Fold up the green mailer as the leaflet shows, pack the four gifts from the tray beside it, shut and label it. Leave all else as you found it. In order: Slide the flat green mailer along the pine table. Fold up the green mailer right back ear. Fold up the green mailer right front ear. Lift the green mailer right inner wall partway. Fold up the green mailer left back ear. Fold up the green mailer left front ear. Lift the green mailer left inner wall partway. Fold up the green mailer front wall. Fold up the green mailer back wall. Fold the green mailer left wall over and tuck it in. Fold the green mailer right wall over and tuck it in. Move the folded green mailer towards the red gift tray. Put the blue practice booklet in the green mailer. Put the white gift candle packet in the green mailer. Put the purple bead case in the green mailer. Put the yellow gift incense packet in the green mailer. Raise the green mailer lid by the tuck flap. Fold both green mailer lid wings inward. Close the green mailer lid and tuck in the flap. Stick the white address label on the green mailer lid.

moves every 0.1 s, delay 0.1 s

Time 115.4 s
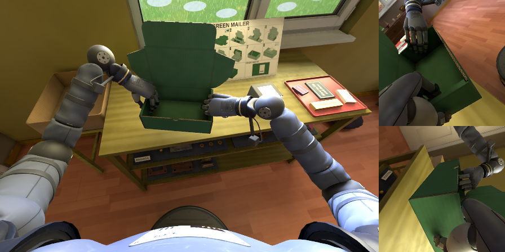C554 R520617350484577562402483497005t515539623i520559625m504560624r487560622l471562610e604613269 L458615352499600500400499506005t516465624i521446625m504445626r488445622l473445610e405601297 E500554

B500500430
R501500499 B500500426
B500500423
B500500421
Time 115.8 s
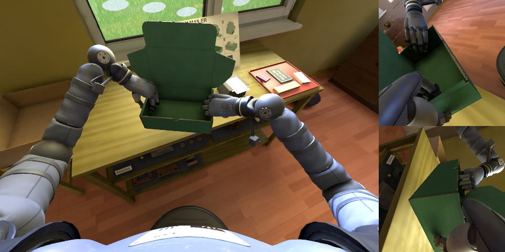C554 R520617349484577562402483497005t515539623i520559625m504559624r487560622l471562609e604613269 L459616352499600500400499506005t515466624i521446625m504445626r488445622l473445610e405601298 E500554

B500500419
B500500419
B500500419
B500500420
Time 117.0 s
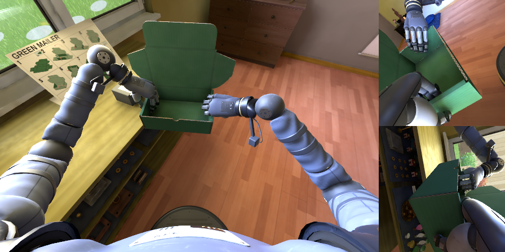C554 R520617349484577562402483497005t515539623i520559625m504559624r487560622l471561609e603613270 L458615352499600500400499506005t515465624i521446625m504445626r488444622l473445610e404601297 E500554

R500499500 B500500463
R499499500 L498500500 B500500470
B500500478
B500500486
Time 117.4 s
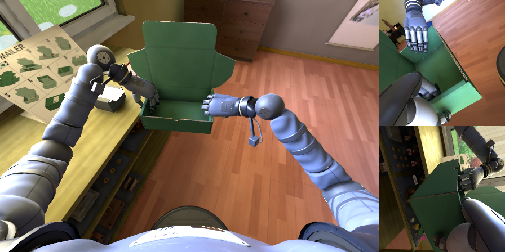C554 R519617350484577562402482497005t515539623i520559625m504559624r487560622l472562610e602614271 L458615352499600500400499506005t515465624i521446625m504445626r488444622l473445610e403601295 E500554

R499499500 L498500499 B500500493
B504500499
B512500501
L500500502 B522500501
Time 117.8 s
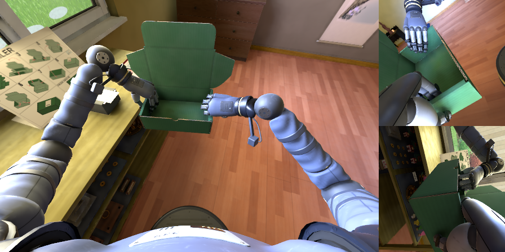C554 R519617350484577562402483497005t515539623i520559625m504559624r487560622l472562610e602614274 L458615352499600500400499506005t515465624i521446625m504445626r488444622l473445610e403601296 E500554

B531500500
B540500500
B548500500
B554500499
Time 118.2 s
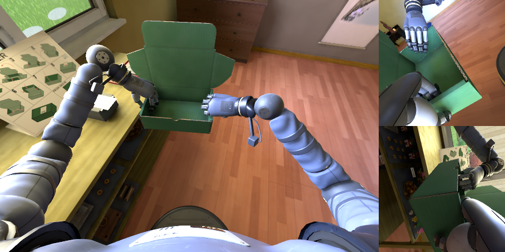C554 R519617350484577562402483497005t515539623i520559625m504559624r487560622l472562610e602614276 L458615352499600500400499506005t515465624i521446625m504445626r488444622l473445610e403601298 E500554

B559500499
B563500499
B566500499
B567500499
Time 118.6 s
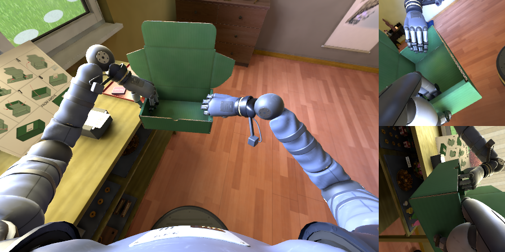C554 R519617350484577562402483497005t515539623i520559625m504559624r487560622l472562610e602614276 L458615352499600500400499506005t515465624i521446625m504445626r488444622l473445610e403601299 E500554

B566500500
B564500500
B561500500
B556500499
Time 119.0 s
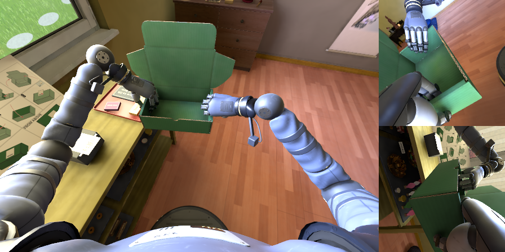C554 R519617350484577562402483497005t515539623i520559625m504559624r487560622l472562610e602614272 L458615352499600500400499506005t515465624i521446625m504445626r488444622l473445610e403601295 E500554

B550500499
B542500500
B534500500
B525500500
